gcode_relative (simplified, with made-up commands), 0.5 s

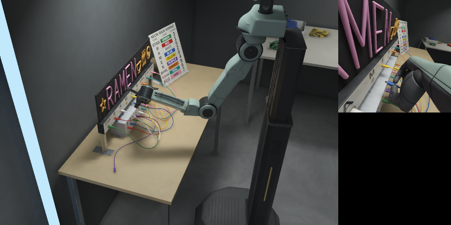R 674 -102 1018, 43 -14 -89, -25 -97 4, 0, tips 23 41 129, 25 66 131, 8 54 76, -13 52 67. Base. Camera 230 1709 2305, 11 -80 -59, -99 -14 0

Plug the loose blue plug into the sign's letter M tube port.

G91 G1 X9.6 Y-2.2 Z-8.6
M100 (thumb) 0.1 -3.4 2.3
M100 (index) 0.0 2.6 1.1
M100 (middle) 0.0 0.8 -1.2
